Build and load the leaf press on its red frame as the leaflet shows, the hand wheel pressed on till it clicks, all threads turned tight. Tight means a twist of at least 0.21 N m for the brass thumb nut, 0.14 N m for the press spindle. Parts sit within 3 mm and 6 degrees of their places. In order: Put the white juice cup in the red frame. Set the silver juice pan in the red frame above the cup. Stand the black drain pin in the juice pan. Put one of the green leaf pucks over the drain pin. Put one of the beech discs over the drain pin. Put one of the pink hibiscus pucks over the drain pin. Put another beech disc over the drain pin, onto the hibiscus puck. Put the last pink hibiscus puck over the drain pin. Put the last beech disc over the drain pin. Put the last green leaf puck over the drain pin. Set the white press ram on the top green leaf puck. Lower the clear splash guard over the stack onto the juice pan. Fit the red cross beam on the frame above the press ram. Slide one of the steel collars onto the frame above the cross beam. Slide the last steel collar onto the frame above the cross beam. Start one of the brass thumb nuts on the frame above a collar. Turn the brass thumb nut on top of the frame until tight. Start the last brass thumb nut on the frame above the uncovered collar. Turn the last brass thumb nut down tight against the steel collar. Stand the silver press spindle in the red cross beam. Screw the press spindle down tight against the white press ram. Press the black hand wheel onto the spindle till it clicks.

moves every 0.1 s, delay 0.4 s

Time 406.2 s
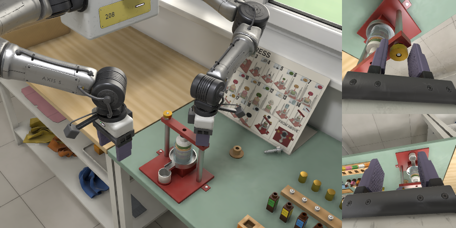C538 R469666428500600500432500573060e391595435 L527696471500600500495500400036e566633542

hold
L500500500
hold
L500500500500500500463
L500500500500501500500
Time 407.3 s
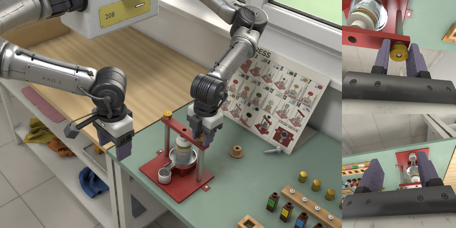C538 R469666428500600500432500573060e391595435 L527696471500600500565500424029e565637543

L500500500500556500500e501492498
L500500500500557500500
L500500500500557500500
L500500500500557500500e500494498
L500500500500557500500
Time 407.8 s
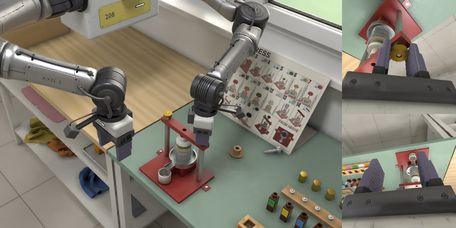C538 R469666428500600500432500573060e391595435 L527696471500600500471500404028e566634542

L500500500500557500500e501492499
L500500500500557500500
L500500500500557500500
L500500500500557500500e500494498
L500500500500556500500
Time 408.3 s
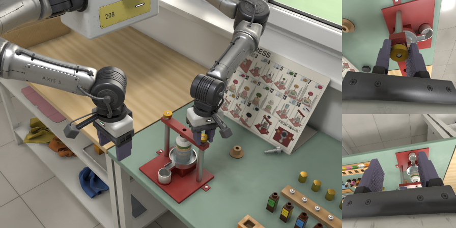C538 R469666428500600500432500573060e391595435 L527697471500600500403500477028e566630541

L500500500500556500500
L500500500500557500500e499496498
L500500500500557500500
L500500500500557500500
L500500500500557500500e499494497
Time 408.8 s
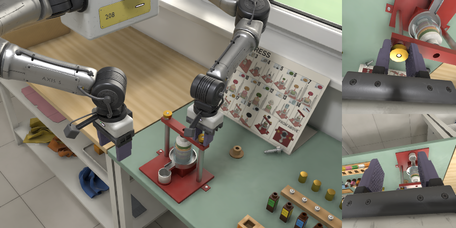C538 R469666428500600500432500573060e391595435 L527697471500600500430500572028e566627540

L500500500500557500500
L500500500500557500500
L500500500500557500500
L500500500500556500500e500495499
L500500500500556500500
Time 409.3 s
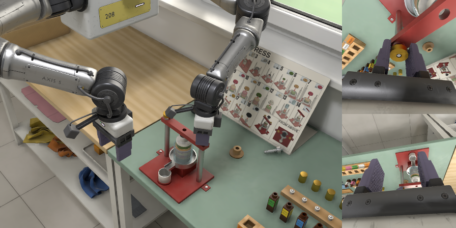C538 R469666428500600500432500573060e391595435 L527697471500600500527500596028e566625539

L500500500500557500500
L500500500500557500500e500497500
L500500500500553500500
L500500500500534500500
L500500500500513500500
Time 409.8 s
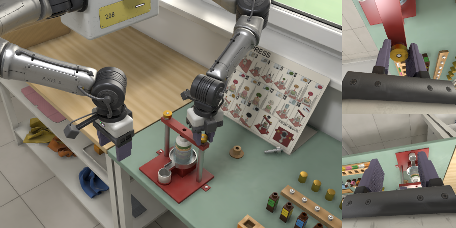C538 R469666428500600500432500573060e391595435 L527697471500600500597500526028e565623538

hold
hold
L500500500500499500510
L500500500500495500508
L500500500500476500500e500499500
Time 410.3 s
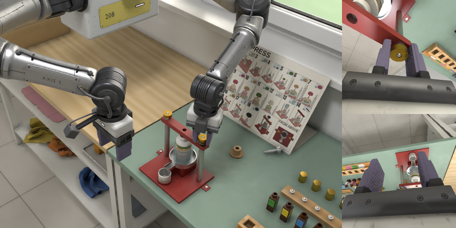C538 R469666428500600500432500573060e391595435 L527697471500600500594500465028e565623538

L500500500500456500500
L500500499500445500500
L500500500500443500500e500502500
L500500500500443500500
L500499500500444500500
L500500500500443500500e500501500
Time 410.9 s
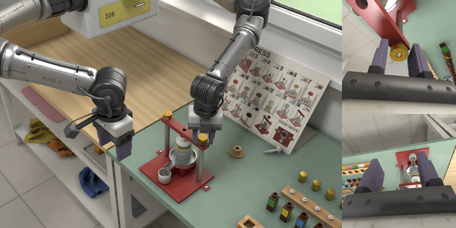C538 R469666428500600500432500573060e391595435 L527697471500600500600500508036e565623538

L500500500500443500500
L500500500500443500500
L500500500500443500500
L500500500500443500500e500504501
L500500500500444500500
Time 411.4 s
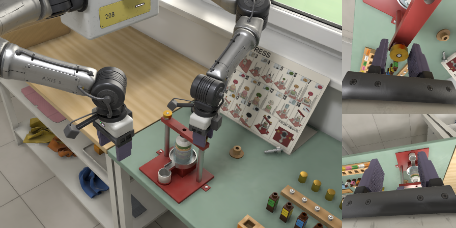C538 R469666428500600500432500573060e391595435 L527697471500600500543500590036e566624539

L500500500500444500500e501502502
L500501500500443500500
L500500500500443500500
L500500500500443500500e500504501
L500500501500444500500
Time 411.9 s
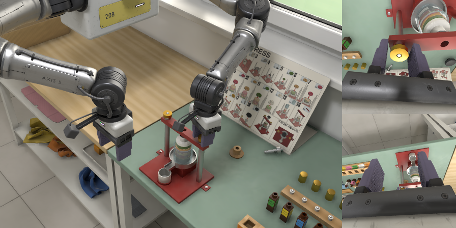C538 R469666428500600500432500573060e391595435 L527697471500600500444500583036e566626540

L500500500500444500500
L500500500500443500500e500505502
L500500500500443500500
L500500500500443500500
L500501500500443501500e500505502
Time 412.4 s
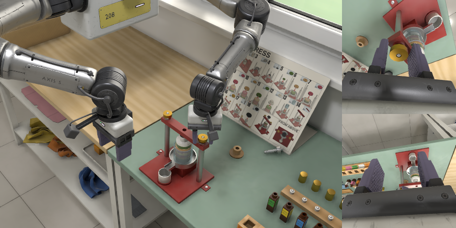C538 R469666428500600500432500573060e391595435 L527697471500600500400500494036e566629540

L500500500500443500500
L500499500500444500500
L499500500500444500500
L500501500500443500500e499508502
L500500500500443500500
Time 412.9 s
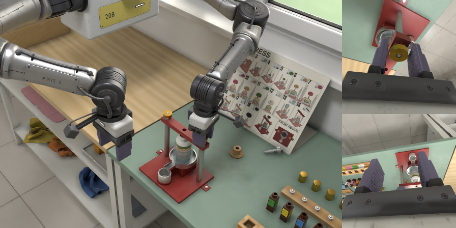C538 R469666428500600500432500573060e391595435 L527697471500600500455500411036e566632541

L500500500500447500500e500506503
L500500500500466500500
hold
hold
hold
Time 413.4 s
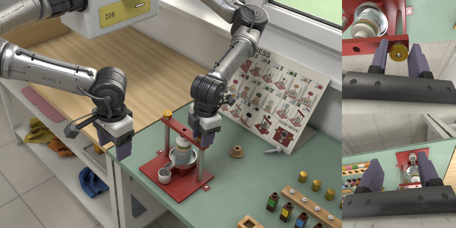C538 R469666428500600500432500573060e391595435 L527697471500600500554501416036e565636542

L500500500500501500463
L500500500500505500500
L500500500500524500500
L500500500500544500500e501492498
L500500500500554500500
L500500500499557500500
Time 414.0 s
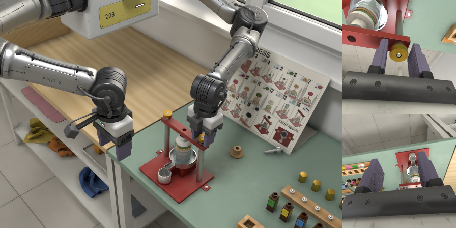C538 R469666428500600500432500573060e391595435 L527697471500600500569501428036e565637543

L500500500499557500500e501492497
L500500500500557500500
L500500500500557500500
L500500500500557500500e500493497
L500500500500557500500
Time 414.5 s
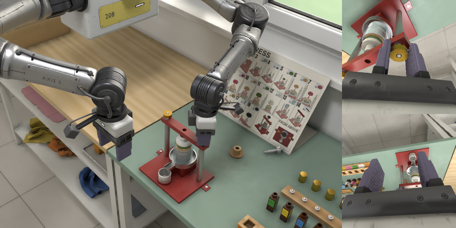C538 R469666428500600500432500573060e391595435 L527697471500600500492500400028e565634542

L500500500500557500500
L500500500500556500500e500493498
L500500500500557500500
L500500500500557500500
L500500500500557500500e500494498
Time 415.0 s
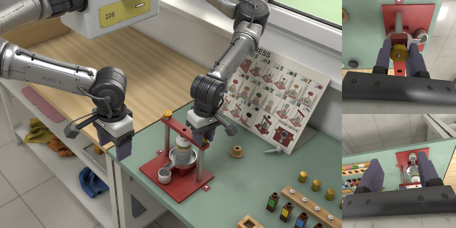C538 R469666428500600500432500573060e391595435 L527697471500600500410500457028e566630541

L500500500500557500500
L500500500500557500500
L500500500500557500500
L500500500500556500500e500495499
L500500500500556500500
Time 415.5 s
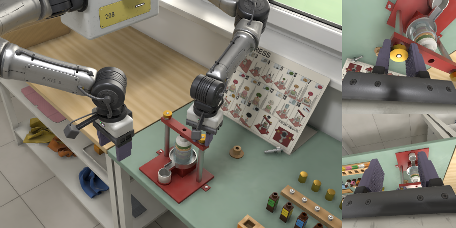C538 R469666428500600500432500573060e391595435 L527697471500600500417500556028e566627540

L500500500500557500500e500495499
L500500500500557500500
L500500500500557500500
L500500500500557500500e500495499
L500500500500557500500
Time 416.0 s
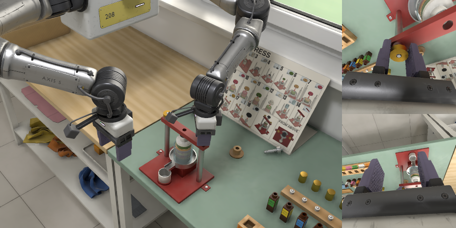C538 R469666428500600500432500573060e391595435 L527697471500600500506500600028e566626539

L500500500500557500500
L500500500500557500500e499496498
L500500500500557500500
L500500500500553500500
L500500500500533500500
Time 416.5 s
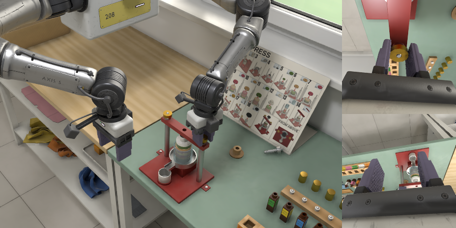C538 R469666428500600500432500573060e391595435 L527697471500600500589500545028e565624539

L500500500500513500500
hold
hold
L500500500500499500510
L500500500500494500508
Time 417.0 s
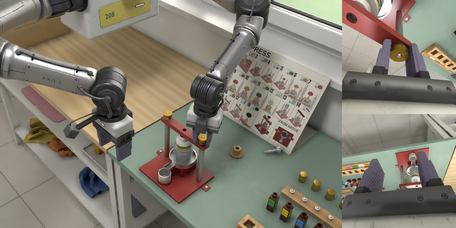C538 R469666428500600500432500573060e391595435 L527697471500600500594500466028e565623538

L500500500500476500500e499498498
L500500500500456500500
L500500500500445500500
L500500500500443500500
L500500500500443500500e500501500
L500499500500443500500
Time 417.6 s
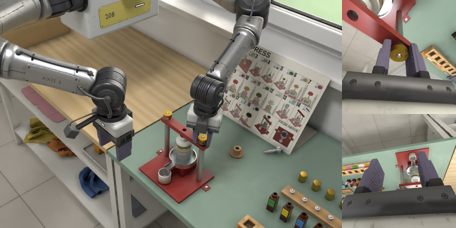C538 R469666428500600500432500573060e391595435 L527697471500600500598500479028e565622538

L500499500500444500500
L500500500500443500500e500503501
L500501500500443500500
L500500500500443500500
L500500500500443500500e501503502
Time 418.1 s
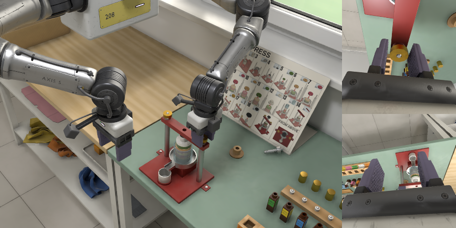C538 R469666428500600500432500573060e391595435 L527697471500600500569500573036e566624539

L500500500500444500500
L500500500500444500500
L500500500500443500500e500503501
L500500500500443500500
L500500500500443500500
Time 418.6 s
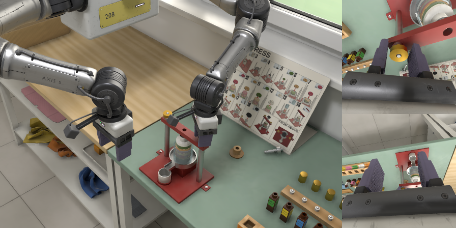C538 R469666428500600500432500573060e391595435 L527697471500600500472500596036e566626539

L500501500500443500500e500503501
L500500500500443500500
L500499499500444500500
L500500500500444500500
L500501500500443500500e500505502
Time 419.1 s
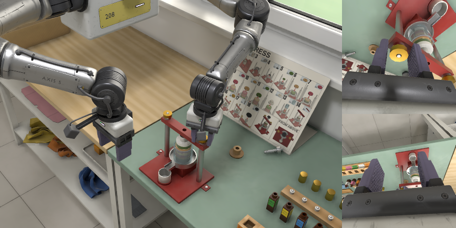C538 R469666428500600500432500573060e391595435 L527697471500600500403500524036e566629540

L500501501499443500500
L500499500499443500500
L500500500500444500500e499508502
L500500500500444500500
L500500500500443500500e500506503
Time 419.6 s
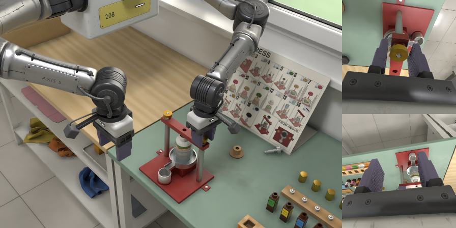C538 R469666428500600500432500573060e391595435 L527697471500600501430500429036e566631541

L500500500500443500500
L500500500500447500500
L499501500500466500500e500503502
L500500500
hold
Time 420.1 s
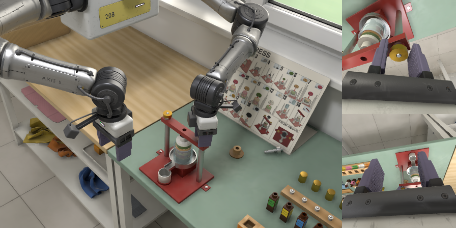C538 R469666428500600500432500573060e391595435 L527697471500600500526500403036e565635542

hold
L499500500500501500463
L500500500500505500500
L500500500500526500500
L500500500500547500500
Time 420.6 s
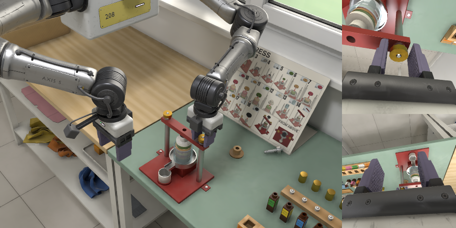C538 R469666428500600500432500573060e391595435 L527697471500600500570500428036e565637542

L500500500500558500500e502491499
L500500500500560500500
L500500500500561500500
L500500500500561500500e501492498
L500500500500561500500
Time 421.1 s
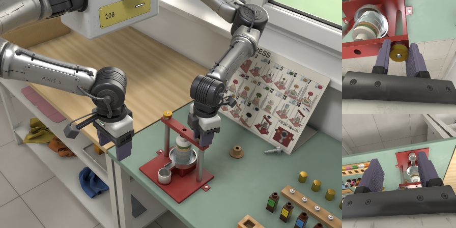C538 R469666428500600500432500573060e391595435 L527697471500600500530500405029e565636542

L500500500500561500500
L500500500500560500500e500492497
L500500500500560500500
L500500500500561500500
L500500500500561500500e500494498
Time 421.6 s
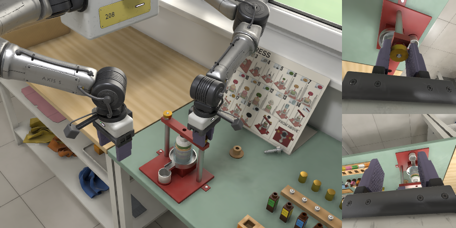C538 R469666428500600500432500573060e391595435 L527697471500600500428500431028e566631541

L500500500500561500500
L500500500500560500500
L500500500500560500500e499495497
L500500500500561500500
L500500500500561499500
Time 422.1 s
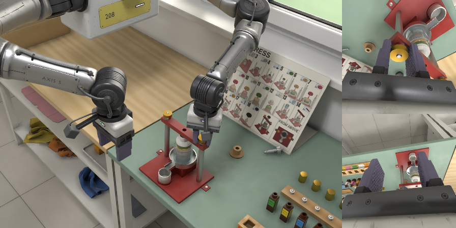C538 R469666428500600500432500573060e391595435 L527697471500600500406500534028e566628540

L500500500500561499500e499496498
L500500500500561500500
L500500500500560500500e499494497
L500500500500560500500
L500500500500561500500
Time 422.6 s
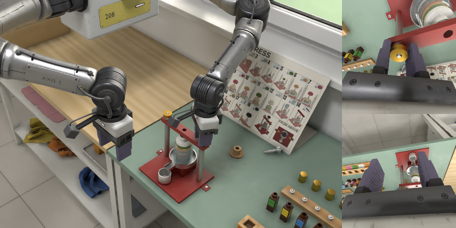C538 R469666428500600500432500573060e391595435 L527697471500600500488500599028e566626539

L500500500500561500500e499497498
L500500500500556500500
L500500500500536500500
L500500500500515500500
L500500500500500500500
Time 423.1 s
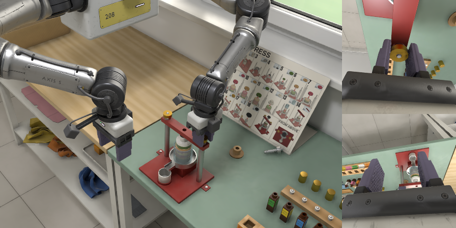C538 R469666428500600500432500573060e391595435 L527697471500600500584500555028e565624539

L500500500500497500500
hold
hold
hold
L500500500500507500500
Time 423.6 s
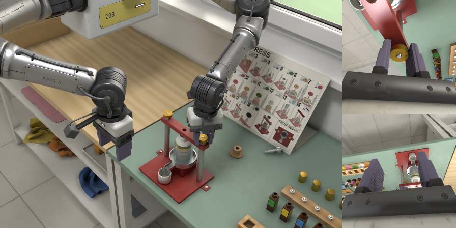C538 R469666428500600500432500573060e391595435 L527697471500600500599500517029e565623538

L500500500500515500500
L500500500500520500500
L500500500500521500500
L500500500500521500500
L500500500500519500500
L500500500500513500500
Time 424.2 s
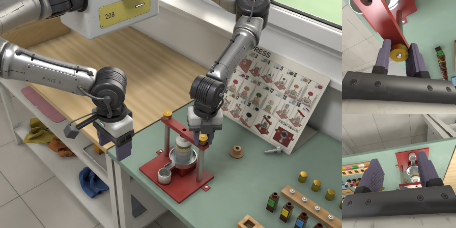C538 R469666428500600500432500573060e391595435 L527697471500600500600500504029e565623538

hold
hold
L500500500500502500510
L500500500500502500509
hold
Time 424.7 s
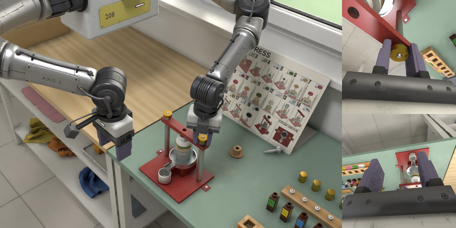C538 R469666428500600500432500573060e391595435 L527697471500600500597500476028e565624538

hold
L500499500
L501492501500499500500e502491500
L502483502500496500500
L505473506500488500500
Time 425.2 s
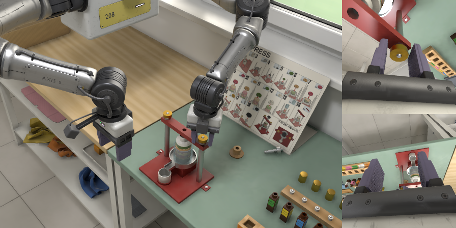C538 R469666428500600500432500573060e391595435 L527697471500600500597500475038e565624538

L508469511499479500500
L512476515499470500500
L514486518499464500500
L514495520499461500500e516493519
L514498520499461500500e515495519
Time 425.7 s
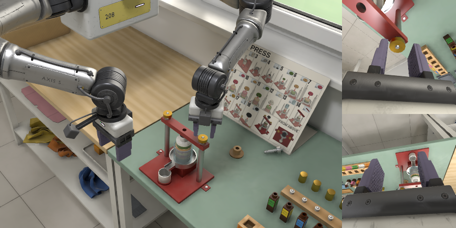C538 R469666428500600500432500573060e391595435 L529689473500600500599500487037e567619540

L515500520499461500500e514496519
L515501519499460500500
L516503518500460500500
L516505517500460499500
L517507515500460499500
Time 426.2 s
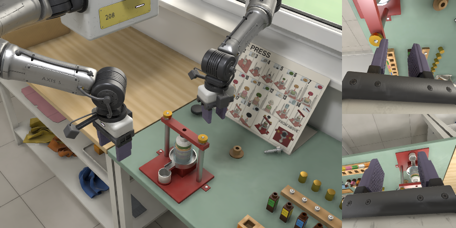C538 R469666428500600500432500573060e391595435 L536684483501600498586500551037e576613549

L518509513500460499500
L520512511500461499500e506507513
L521514509500461499500e505505511
L521517507500460499500
L521519506500460499500
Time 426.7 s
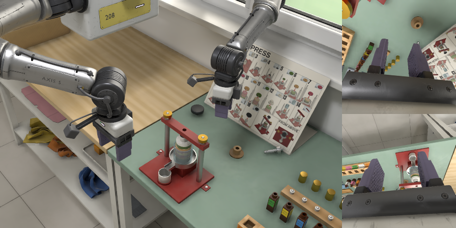C538 R469666428500600500432500573060e391595435 L545686492504600498529500596037e582615559

L522518506501461499500
L522519506501461499500
L522519506501460499500e501511506
L521519506501460499500e501510507
L521519505501461499500e500512506
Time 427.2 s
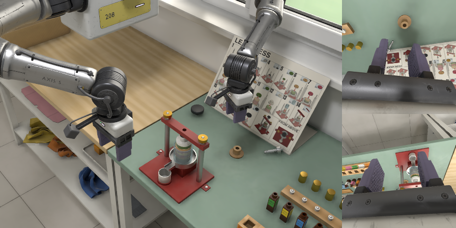C538 R469666428500600500432500573060e391595435 L556694496505600502458500591037e585619565

L521519505501461499500e500512507
L522519506501461500500
L522519506501460500500
L521519506501460500500
L520519505501461500500
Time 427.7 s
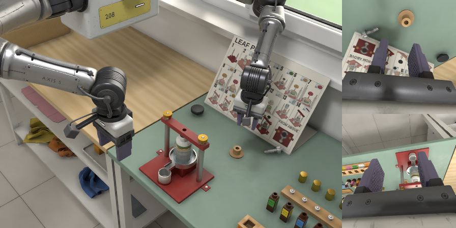C538 R469666428500600500432500573060e391595435 L568705499503600508408500540037e585626568

L521519505501461500500e498511504
L521518505501461500500e498510503
L521518505501461500500e497512503
L520519505500461501500e497513504
L521520504500461501500
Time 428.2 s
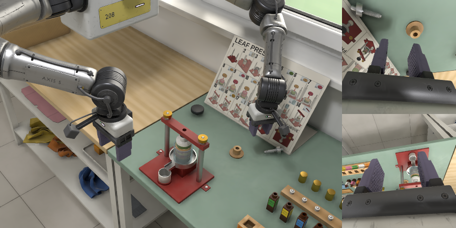C538 R469666428500600500432500573060e391595435 L579715502496599510405500468037e585634571

L521519504500460501500
L521518504500461500500
L520518505500463500500
L516515504500471501500
L511509502500480501500
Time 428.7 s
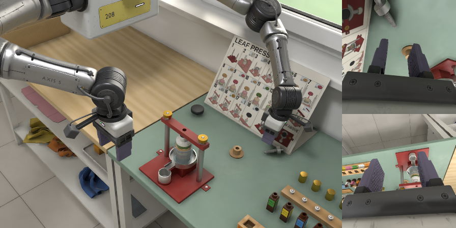C538 R469666428500600500432500573060e391595435 L590725504489599506451499413037e583641573

L505504500500490500500
L502501500
hold
hold
L499503501500500500496e501498499
